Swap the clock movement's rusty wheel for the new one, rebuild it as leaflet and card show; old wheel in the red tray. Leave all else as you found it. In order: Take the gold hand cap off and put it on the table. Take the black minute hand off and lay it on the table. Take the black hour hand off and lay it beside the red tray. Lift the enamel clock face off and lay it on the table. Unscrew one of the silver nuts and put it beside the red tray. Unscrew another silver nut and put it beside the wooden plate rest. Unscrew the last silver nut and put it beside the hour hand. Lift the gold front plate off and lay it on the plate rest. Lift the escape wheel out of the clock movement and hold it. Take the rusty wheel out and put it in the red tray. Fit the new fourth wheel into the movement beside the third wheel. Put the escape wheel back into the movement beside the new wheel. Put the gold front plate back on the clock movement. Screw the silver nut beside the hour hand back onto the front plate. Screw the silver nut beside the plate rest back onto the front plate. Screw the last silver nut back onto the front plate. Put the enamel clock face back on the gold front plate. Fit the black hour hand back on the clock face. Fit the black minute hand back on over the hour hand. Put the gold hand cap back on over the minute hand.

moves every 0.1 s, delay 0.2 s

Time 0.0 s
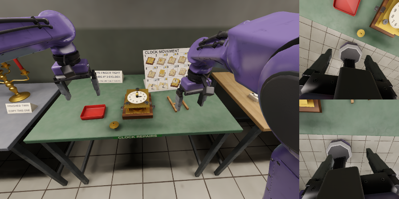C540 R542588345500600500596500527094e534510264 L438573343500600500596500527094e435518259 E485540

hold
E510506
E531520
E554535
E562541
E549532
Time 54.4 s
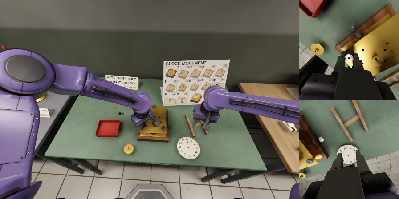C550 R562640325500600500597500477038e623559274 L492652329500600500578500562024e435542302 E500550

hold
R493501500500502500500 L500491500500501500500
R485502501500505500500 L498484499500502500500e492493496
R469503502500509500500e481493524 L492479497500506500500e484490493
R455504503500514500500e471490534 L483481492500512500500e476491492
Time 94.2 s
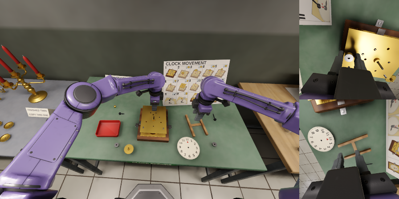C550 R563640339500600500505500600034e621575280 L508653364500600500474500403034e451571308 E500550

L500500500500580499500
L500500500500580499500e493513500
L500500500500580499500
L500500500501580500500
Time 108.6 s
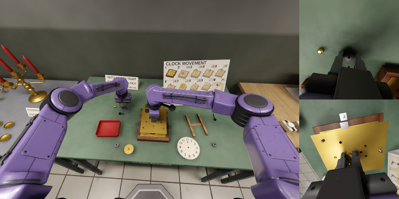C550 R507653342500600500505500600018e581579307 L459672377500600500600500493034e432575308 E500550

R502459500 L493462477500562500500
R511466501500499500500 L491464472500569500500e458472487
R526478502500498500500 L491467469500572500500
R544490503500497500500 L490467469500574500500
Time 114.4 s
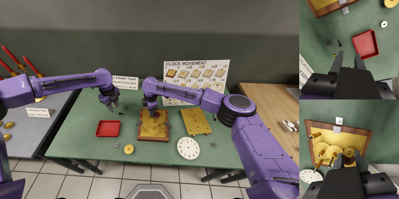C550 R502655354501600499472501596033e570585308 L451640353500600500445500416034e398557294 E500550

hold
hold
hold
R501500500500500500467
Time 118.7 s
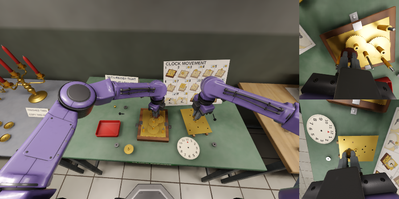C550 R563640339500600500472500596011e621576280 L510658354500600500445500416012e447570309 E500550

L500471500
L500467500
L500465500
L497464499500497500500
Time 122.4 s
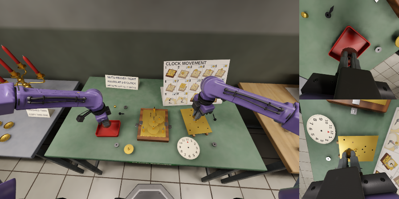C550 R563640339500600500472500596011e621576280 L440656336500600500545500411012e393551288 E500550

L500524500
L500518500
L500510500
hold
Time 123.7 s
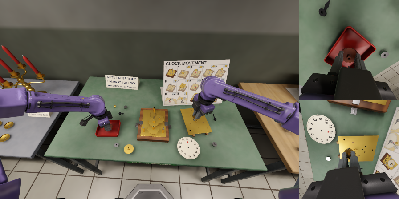C550 R563640339500600500472500596011e621576280 L439665336500600500545500411034e394556291 E500550

L504477497500507500500
L509474492500514500500
L521480481500523500500e497492494
L533489470500531500500
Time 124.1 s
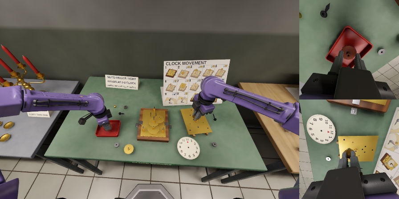C550 R563640339500600500472500596011e621576280 L440659335500600500539500408034e393552289 E500550

L543497460500538500500
L549500456500542500500
L552502453499543500500e522499517
L552502453499543500500e524501519
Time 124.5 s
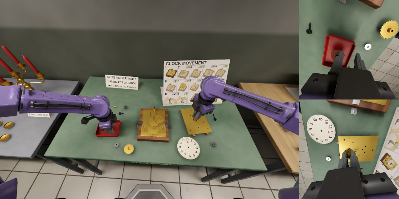C550 R563640339500600500472500596011e621575280 L452657324500600500502500400034e396550290 E500550

L547502456499539500500
L541501462500534499500
L531501471500525499500
L521500481500516499500
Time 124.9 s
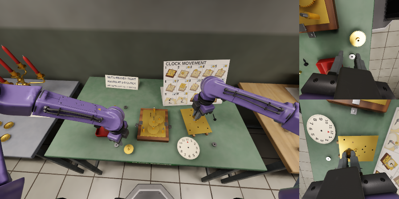C550 R563640339500600500472500596011e621576280 L468658310499600500458500409034e404551296 E500550

L512500489
L505500495500504499500
hold
hold
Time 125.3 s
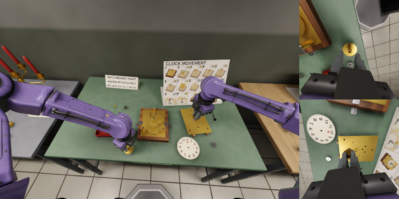C550 R563640339500600500472500596011e621576280 L474658305500600500446500416034e408551298 E500550

hold
hold
L499504500
L498509500
L498517500e503512505
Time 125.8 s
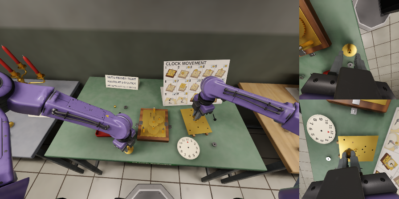C550 R563640339500600500472500596011e621576280 L474658305500600500445500416034e408551298 E500550

L499522500e504515507
L499521500e506515507
L500516500e503512505
L500510500
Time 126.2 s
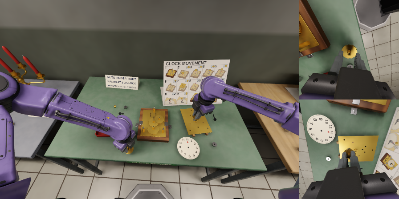C550 R563640339500600500472500596011e621575280 L473663305500600500445500416034e409555300 E500550

hold
hold
hold
hold
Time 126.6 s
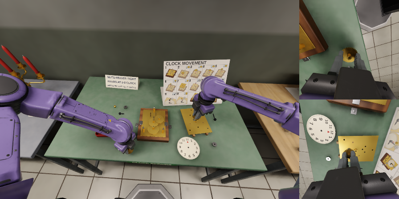C550 R563640339500600500472500596011e621576280 L473666305500600500445500416034e409557301 E500550

L500500499500500501466
hold
hold
hold
L499496500
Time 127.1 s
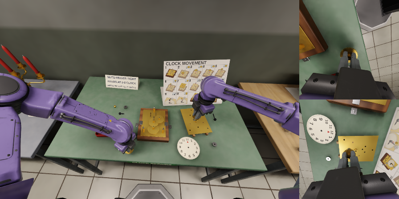C550 R563640339500600500472500596011e621576280 L473666305500600500445500416012e410556301 E500550

L499489500
L503476504
L509462511
L516451520e500477492
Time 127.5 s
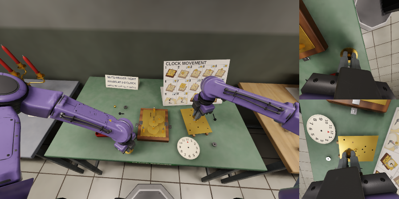C550 R563640339500600500472500596011e621576280 L473664305500600500445500416012e409554300 E500550

L522445528
L527448535
L531454541
L536464546
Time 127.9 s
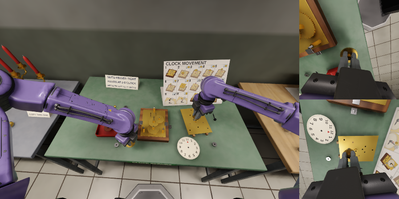C550 R563640339500600500472500596011e621576280 L478649312499600500445500416012e411547298 E500550

L540472551e535502513
L543479554e540509516
L544484557e544515517
L544489557
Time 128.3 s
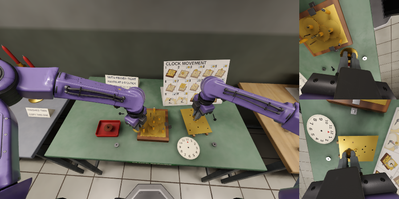C550 R563640339500600500472500596011e621576280 L489638327499600500445499416012e421546301 E500550

L543494555
L537503548
L530513538
L520520526
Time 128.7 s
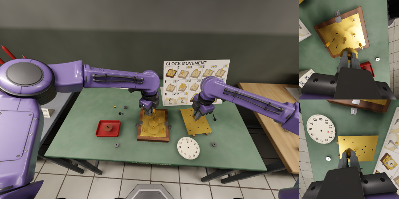C550 R563640339500600500472500596011e621576280 L503634345499600499445499416012e437552306 E500550

L511522516
L504517508
L501510503
hold
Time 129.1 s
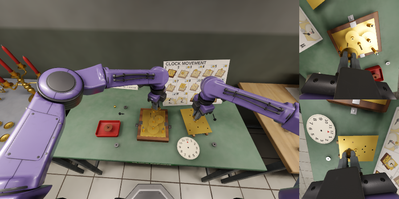C550 R563640339500600500472500596011e621576279 L510640353499600499445499416012e445559307 E500550

hold
hold
L499505500
L499510500
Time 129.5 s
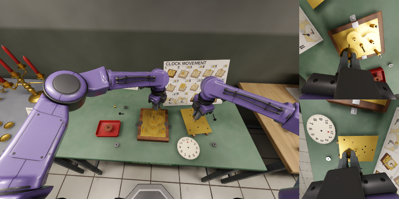C550 R563640339500600500472500596011e621576280 L510642354500600500445500416012e446560308 E500550

L500515500
L500517500e500513502
L500516500e500513502
L500514500e500510501
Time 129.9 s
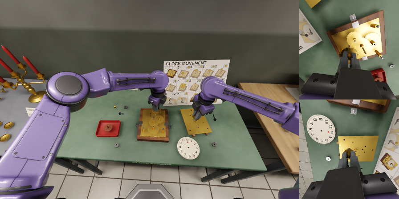C550 R563640339500600500472500596011e621576280 L510646354500600500445500416012e446562308 E500550

hold
hold
L499501500
hold
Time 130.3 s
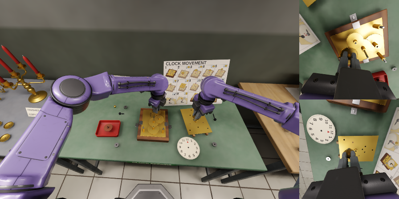C550 R563640339500600500472500596011e621576279 L510649354500600500445500416012e447564308 E500550

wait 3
L499500500
hold
hold
L499506500
L499511500
L499518500
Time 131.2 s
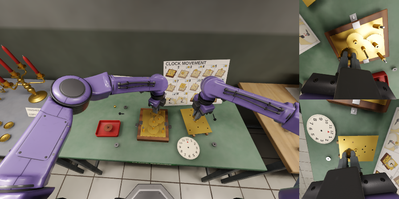C550 R563640339500600500472500596011e621576280 L510650354500600500445500416012e446565308 E500550

L499521500
L499520500
L499516500
L499510500
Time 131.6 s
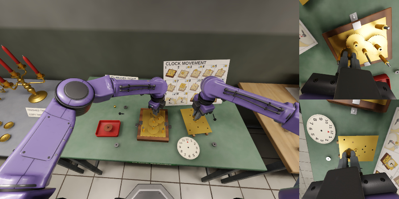C550 R563640339500600500472500596011e621576280 L510656354500600500445500416012e447568309 E500550

hold
hold
hold
L499501500500500500523
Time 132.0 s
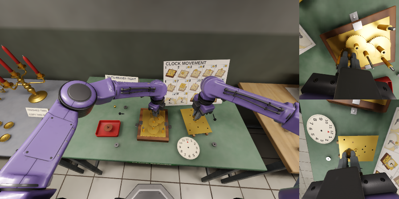C550 R563640339500600500472500596011e621576280 L510658354500600500445500416012e448569309 E500550

hold
hold
hold
L501495499
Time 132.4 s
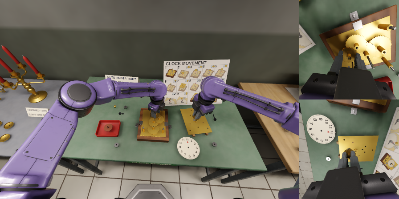C550 R563640339500600500472500596011e621576279 L510658354500600500445500416035e448569308 E500550

L501488499
R496500501 L500478500500498500500
R488500503 L499468501500495500500
R474499506e486503518 L493466503500486500500e490479498
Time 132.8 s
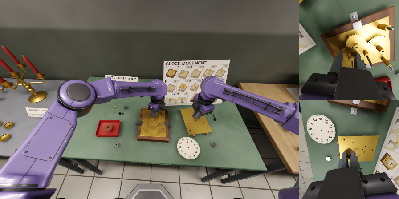C550 R563640339500600500472500596011e621576280 L510655354500600500445500416035e447567308 E500550

R457499511e475503529 L483473507500475500500e487480498
R442499514e465503537 L469484513499461500500e483485499
R433500517e456501542 L454495521499450500500e479488499
R429500518e450500541 L444501526499441500500e475490498
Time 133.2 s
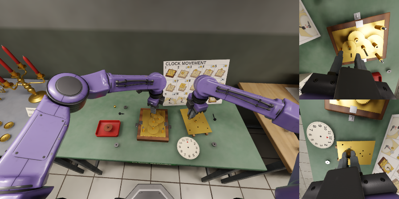C550 R551640342500600500472500596011e614576288 L506646356500600501466500406035e443561308 E500550

R427500518e445500538 L438504528500437500500e475491498
R427499518e442501535 L437508528500434500500e478494498
R428499517e439501530 L439516527500433500500e482501499
R431499516e439502525 L442525526500433500500e487511502
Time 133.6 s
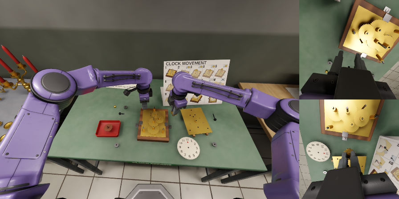C550 R529640348501600499472501596011e597576301 L488647364500600500533500406035e436558307 E500550

R438500515e444502518 L445533525500434501500
R449501513 L449536523500438501500
R463501509 L455534520500445501500
R477500505 L465528515501457500500
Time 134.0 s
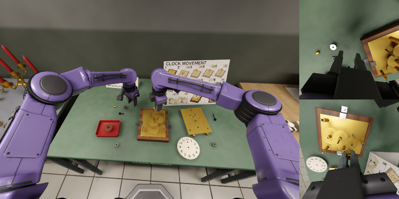C550 R509641353501600499472501596011e578577308 L469657372500600499588500453035e433563308 E500550

L475519511501470500500
L485512506501482500500
L492505504
R500500500
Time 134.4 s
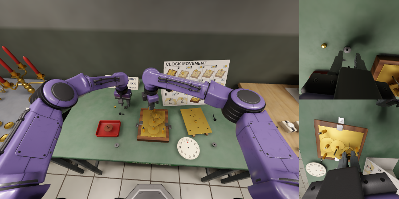C550 R503641354500600500472500596011e573577309 L460665377500600500600500491035e433568309 E500550

hold
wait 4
L501500499
L502500499
hold
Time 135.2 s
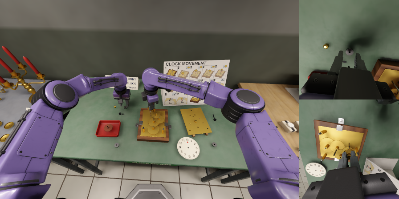C550 R502641354500600500472500596011e572577309 L459665377500600500600500494035e433569309 E500550

hold
hold
hold
R500504501 L500504500500500500504
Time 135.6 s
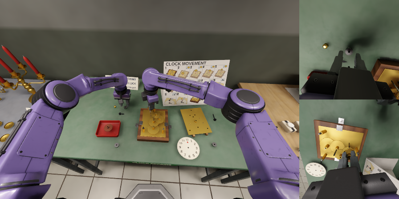C550 R502641354500600500472500596011e572577309 L459665377500600500600500494035e433569309 E500550

R500509501 L500509500
R500515500 L500517500
R500517500 L500522500
R501517500e500512499 L500521500
R501514500 L500516500
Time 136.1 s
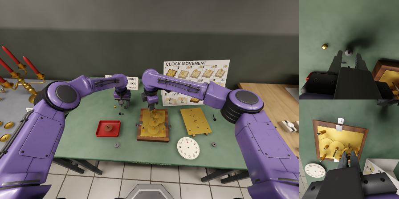C550 R502644354500600500472500596011e572579309 L459668377500600500600500494039e434572309 E500550

hold
hold
R500501500
hold
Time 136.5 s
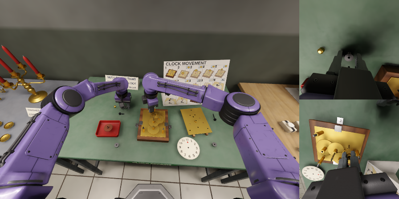C550 R503648354500600500471500596011e572581308 L459673377500600500600500494039e435575309 E500550

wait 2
R500505500
R500511500
R500518500
R500521500
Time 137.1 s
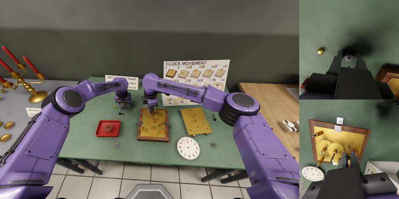C550 R503649354500600500472500596011e572582309 L459673377500600500600500494039e435575309 E500550

R500520500
R500516500
R500510500
hold
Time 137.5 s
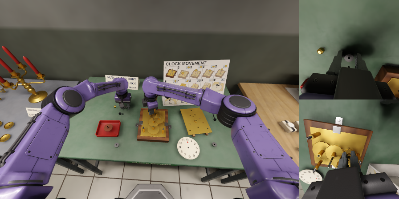C550 R503655354500600500472500596011e571585308 L459673377500600500600500494039e435575309 E500550

hold
hold
R500500500500500500523
hold
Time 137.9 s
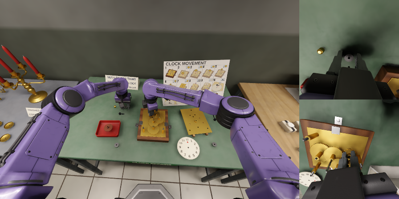C550 R502657355500600500472500596011e570585308 L459673377500600500600500494039e435575309 E500550

hold
hold
R500499499
R500493499
R501484500e505494500
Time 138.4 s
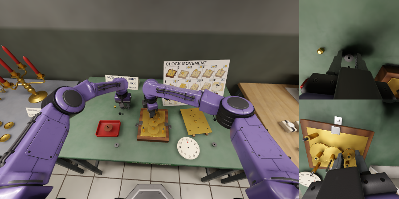C550 R502657354500600500472500596034e570585308 L459673377500600500600500494039e435575309 E500550

R502471500e506488501
R505462500500501500500e509483501
R513462499500502500500e517480499
R525470498500503500500e525484497
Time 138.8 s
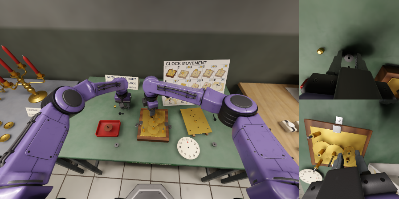C550 R503650354500600500472500596034e572582308 L459673377500600500600500494039e435575309 E500550

R541486496500503500500e538492492
R554500495499504500500e547497487
R564510494499504500500e551503483
R567514494499504500500e553504478
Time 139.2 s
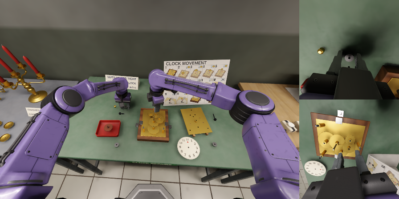C550 R514643354500600501475499597034e583578307 L459673377500600500600500494039e435575309 E500550

R568517494500505500500e551507475
R568519493500505500500e547509473
R568522493500505499500e544508471
R568523494499504499500e540507470
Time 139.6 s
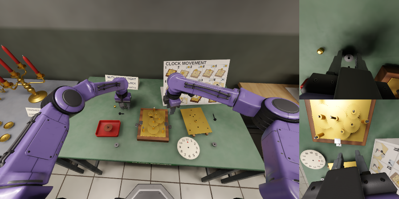C550 R535648352499600500480500598034e600580299 L459673377500600500600500494039e435575309 E500550

R567524494499504499500e536509469
R565523494500504500500 L500500500
R559521494500504500500
R552518495500504500500
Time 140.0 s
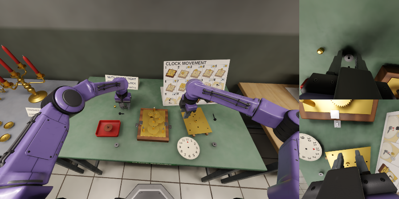C550 R557656350500600500485500599034e612583289 L459673377500600500600500494039e435575309 E500550

R539513496
R527509497
R514505499
hold
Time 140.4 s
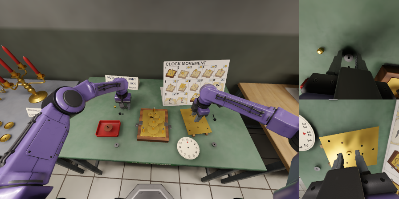C550 R571661349499600500488500599034e618584283 L459674377500600500600500494039e435575309 E500550

R502501500
hold
hold
R500504500
R500508500
